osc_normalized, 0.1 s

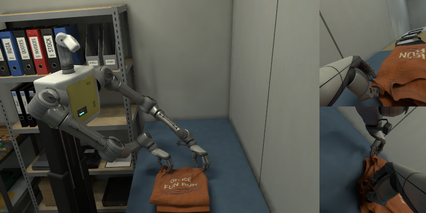R 467 212 67, 11 -20 -97, 99 11 9, 20, tips 16 36 134, 24 70 135, 6 73 135, -11 67 131. L 673 286 66, 18 -40 -90, -90 29 -31, 28, tips 15 -29 134, 25 -73 135, 7 -73 135, -11 -73 131. Base. Camera 1022 -1016 1077, -38 84 -40, 92 39 -7

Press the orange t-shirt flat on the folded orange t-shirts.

[-0.013, 0.028, 0.018, 0.039, 0.018, 0.010, 0.61, 0.000, 0.000, 0.000, 0.000, 0.000, 0.000, 0.000, 0.000, 0.000, 0.000, 0.000, 0.000, -0.010, 0.028, 0.017, 0.025, 0.016, 0.000, 0.46, 0.000, 0.000, 0.000, 0.000, 0.000, 0.000, 0.000, 0.000, 0.000, 0.000, 0.000, 0.000, 0.000, 0.000, 0.000]
